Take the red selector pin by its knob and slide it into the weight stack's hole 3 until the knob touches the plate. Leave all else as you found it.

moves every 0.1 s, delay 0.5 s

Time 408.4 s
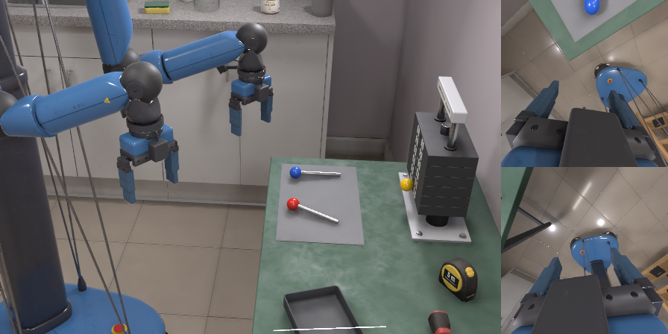C532 R452679518500600500428500431094e377644532 L503693611500600500428500431094e425653613

hold
B502501500
B508504500
B516509500
B523513500
B528515500
B531517500
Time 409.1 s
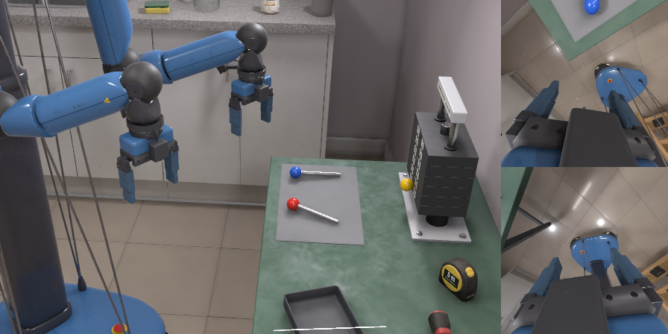C532 R452679518500600500428500431094e378644531 L503693611500600500428500431094e425653613

B532518500
B531517500
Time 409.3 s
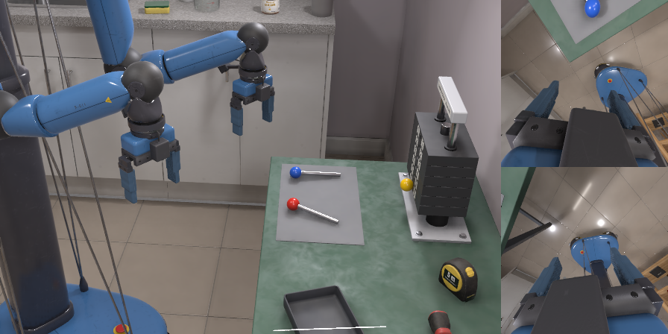C532 R455679517501600500428500431094e381644530 L505692610500600500428500431094e429653612

B528515500
B523513500
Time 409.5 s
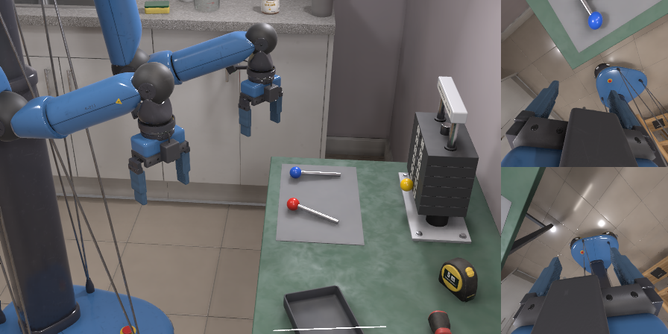C532 R462679515500600500428500431094e388644528 L513693608500600500428500431094e436653610

B517509500
B510505500
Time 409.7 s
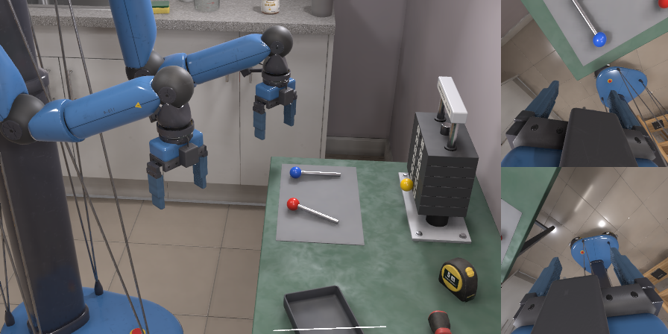C532 R471679512500600500428500431094e396644526 L522693605500600500428500431094e444653607

hold
hold
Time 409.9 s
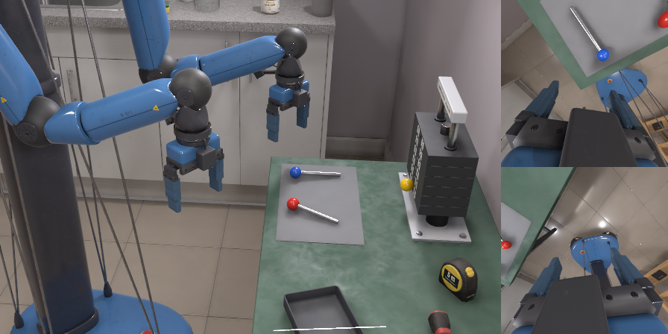C532 R478679510500600500428500431094e403644524 L529693603500600500428500431094e451653605

L497498501
hold
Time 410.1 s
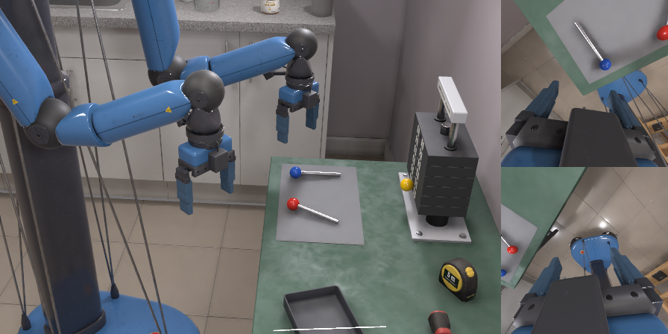C532 R483679508500600500428500431094e407644522 L533693601500600500428500431094e455653604

hold
hold
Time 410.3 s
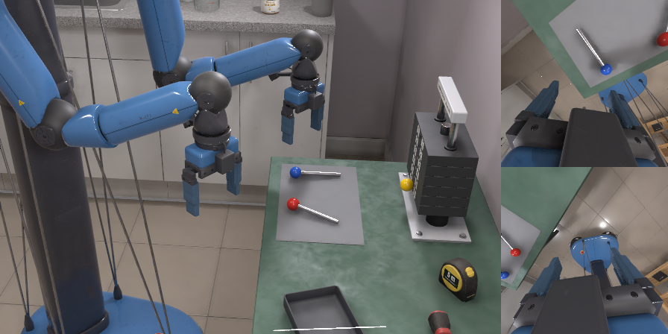C532 R484680508500600500428500431094e408644522 L534693601499600500428500431094e456653603

L498502487500498500468
L493503474500496500500
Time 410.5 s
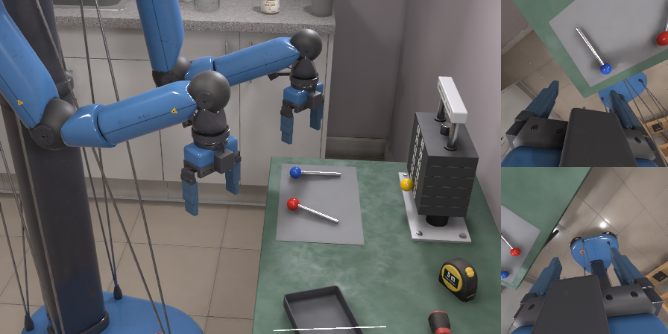C532 R483679508500600500428500431094e408644522 L533693601500600500428500431094e456653603

L489504462501494501500
L487506453501492501500
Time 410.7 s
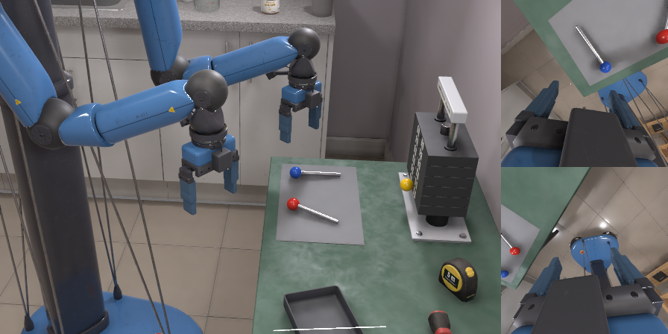C532 R483679508500600500428500431094e408644522 L533693601500600500428500431094e456653603

L487508449500491501500
L488509448500491501500
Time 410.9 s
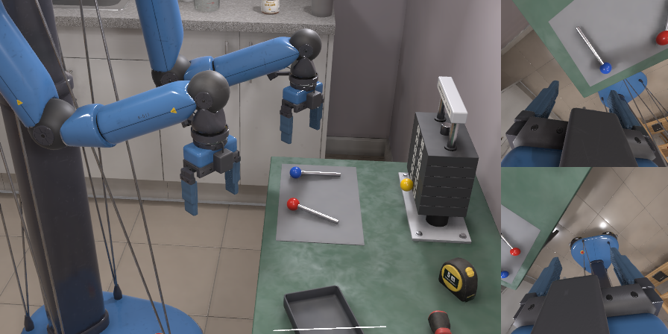C532 R484679508500600500428500431094e408644522 L533693599500600500429500430094e455653603

L489511448500491501500
L490513451500492501500
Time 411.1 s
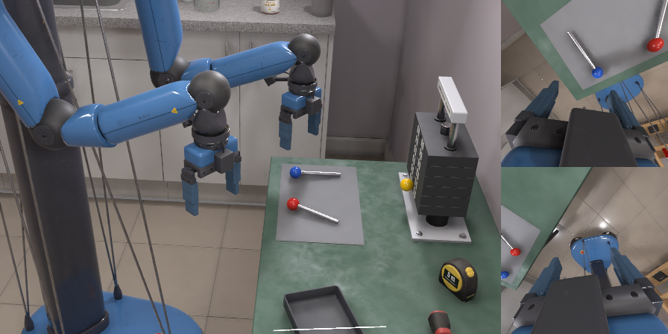C532 R483679508500600500428500431094e408644522 L531694591499600501432500427083e454653602

L493514460499493501500
L497514471499494500500
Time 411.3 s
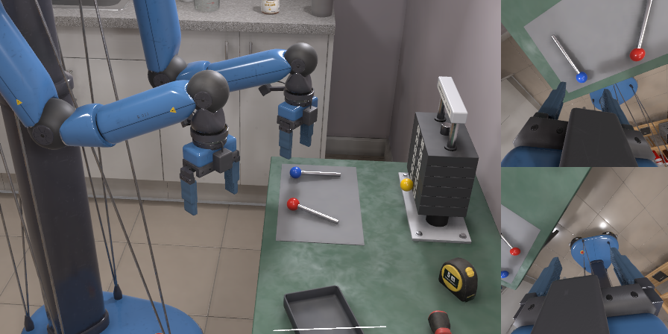C532 R483679508500600500428500431094e408644522 L528696579499600502437500422062e454653601

L499509485
hold
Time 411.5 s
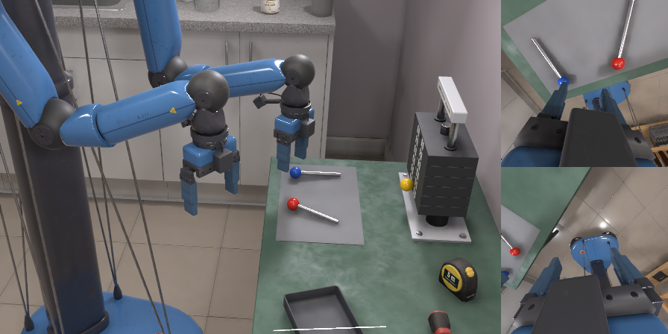C532 R483679508500600500428500431094e408644522 L525699568498600502443501418062e455653600

L500500500
hold
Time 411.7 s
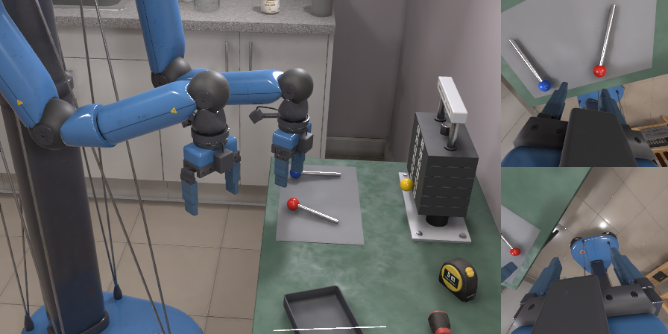C532 R483679508500600500428500431094e408644522 L524702559497600502447500415062e457652598

L500501500500500500484
L502509499
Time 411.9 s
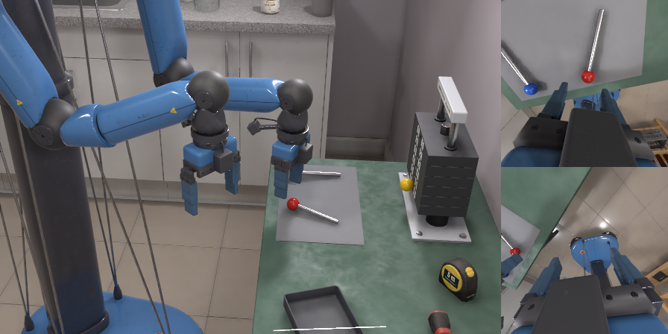C532 R483679508500600500428500431094e408644522 L523704555497600502450501414062e458652596

L504517497500500500480
L505519497
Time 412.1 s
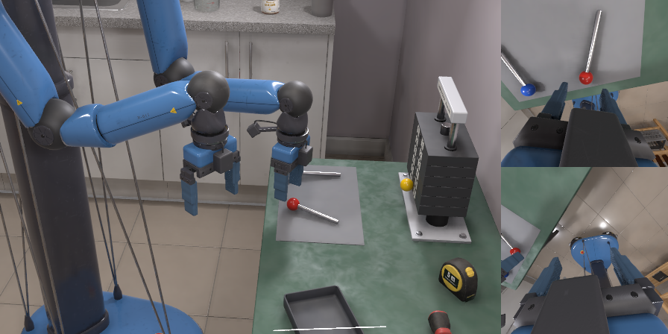C532 R483679508500600500428500431094e408644522 L523704555497600502450500414062e458652596

L505518497
L503513498499499500500
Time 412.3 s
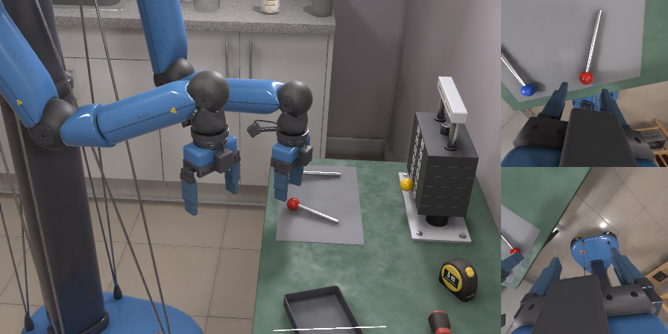C532 R483679508500600500428500431094e408644522 L523705555497600502450500414062e458652596

L502508499
L501503500500500500500
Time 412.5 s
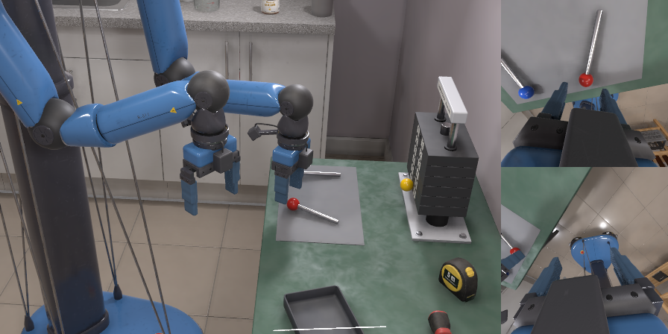C532 R483679508500600500428500431094e408644522 L524708554497600502450500414062e459652596

hold
hold
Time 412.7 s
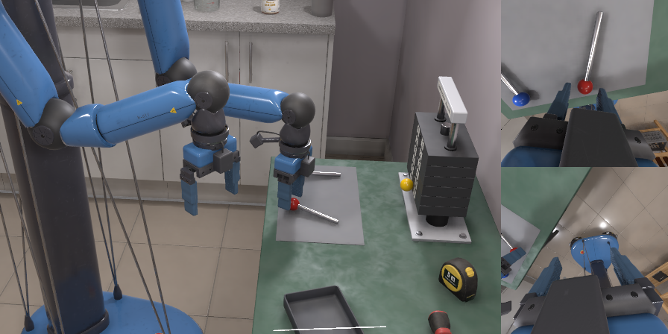C532 R483679508500600500428500431094e408644522 L525713553497600502450500414042e460652595

L500500499500500500460
L500500500500500500460
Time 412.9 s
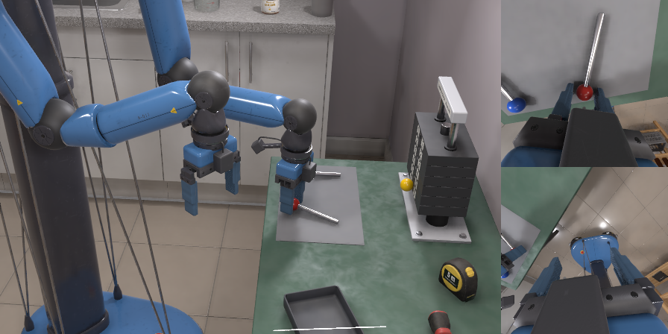C532 R483679508500600500428500431094e408644522 L526715553497600501450499413042e460652595

L500499500500500500460
hold
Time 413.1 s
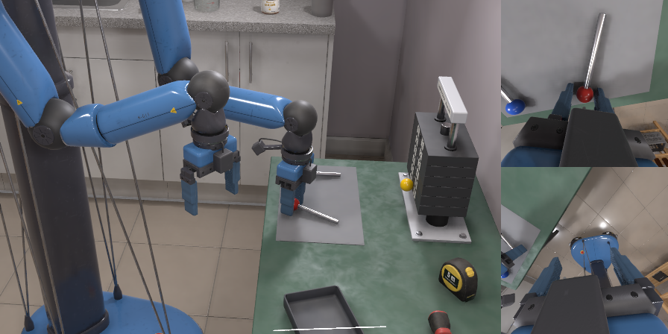C532 R483679508500600500428500431094e408644522 L526715553497600502450500413042e460652595

L500500500500500500460
hold
hold
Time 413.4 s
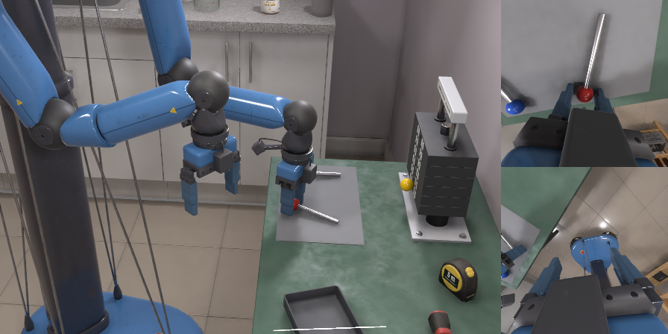C532 R483679508500600500428500431094e408644522 L526715553497600502450500413042e461652595

hold
L501490501
